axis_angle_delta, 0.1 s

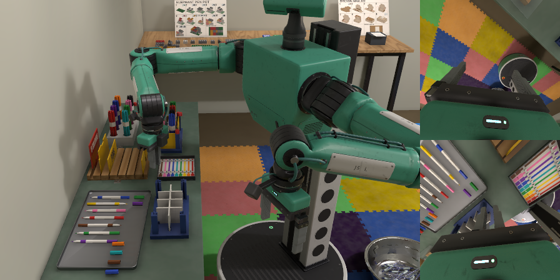R 534 -54 132, 1 0 -100, -82 -58 -1, 16. L 436 516 251, 0 0 -100, 0 -100 0, 110. Base. Camera 880 1066 850, -39 -79 -48, -90 44 0

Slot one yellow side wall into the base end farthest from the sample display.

right position: -0.2 -2.8 -0.5; rotation: -0.03 0.02 -1.00 9.5
left position: 0.0 0.0 -0.1; rotation: 0.52 -0.84 0.15 0.1
base: 0.0 0.0 0.0
